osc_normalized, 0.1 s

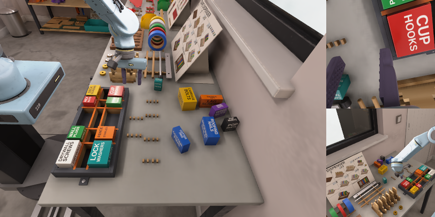R 520 20 103, -2 -29 -96, -100 8 0, 46. Base. Camera 630 -509 510, 5 69 -73, 100 -2 6

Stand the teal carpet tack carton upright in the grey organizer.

[0.142, 0.109, -0.005, 0.096, -0.006, -0.036, -0.28, 0.000, 0.000, 0.000]
